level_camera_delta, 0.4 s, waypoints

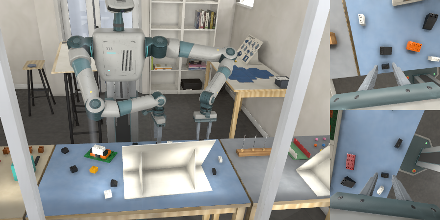R -16 884 1362, 0 100 1, -32 -1 95, 52. L 257 887 1401, -1 100 0, -99 -1 -14, 52. Base. Camera 934, 1 45 89, 100 -3 0

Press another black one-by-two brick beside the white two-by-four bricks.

R498501500499500500500 L498500499 B500500500
